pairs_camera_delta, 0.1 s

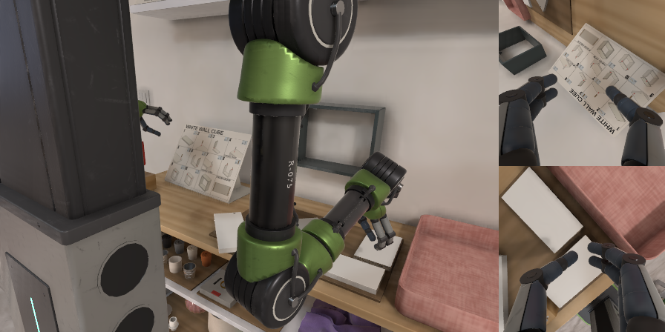R 327 190 800, 32 87 38, 31 28 -91, 14, tips 0 -14 143, 12 17 145, -12 17 145. L -349 -156 1238, 77 54 34, -61 48 63, 72, tips 0 45 146, 12 -44 147, -12 -44 147. Base. Camera 1314, 1 -95 -30

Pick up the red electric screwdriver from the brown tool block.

R: position x=+34 y=+6 z=-43 rotation rx=-0.9 ry=-2.9 rz=-7.5 grip=-1 thumb thumb_x=+0 thumb_y=-4 thumb_z=+3 index index_x=+0 index_y=+1 index_z=+2 middle middle_x=+0 middle_y=+1 middle_z=+2 | L: position x=-69 y=+1 z=+36 rotation rx=+7.8 ry=-7.1 rz=+17.8 grip=+1 thumb thumb_x=+0 thumb_y=+0 thumb_z=+0 index index_x=+0 index_y=+0 index_z=+0 middle middle_x=+0 middle_y=+0 middle_z=+0 | base forward=+0 left=+0 turn_left=+0.0
